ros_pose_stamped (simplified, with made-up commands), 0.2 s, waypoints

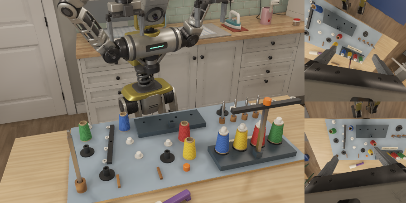R 333 -229 1355, 0 0 -100, 0 100 0, 110. L 389 107 1369, 0 0 -100, 0 100 0, 110. Base. Camera 1304 -576 1652, -79 36 -50, 43 90 -4
right_pose: {position: {x: 0.3328, y: -0.2288, z: 1.3550}, orientation: {x: 0.001, y: 1.000, z: 0.000, w: 0.000}}
right_gripper: {position: 0.1100}
left_pose: {position: {x: 0.3893, y: 0.1069, z: 1.3689}, orientation: {x: 0.000, y: 1.000, z: 0.000, w: 0.000}}
left_gripper: {position: 0.1100}
base: {forward: 0.0000, left: 0.0000, turn_left: 0.000}

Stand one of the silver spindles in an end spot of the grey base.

right_pose: {position: {x: 0.3327, y: -0.2287, z: 1.3551}, orientation: {x: 0.001, y: 1.000, z: 0.000, w: 0.000}}
left_pose: {position: {x: 0.3892, y: 0.1069, z: 1.3690}, orientation: {x: 0.000, y: 1.000, z: 0.000, w: 0.001}}
base: {forward: -0.0001, left: 0.0000, turn_left: -0.106}
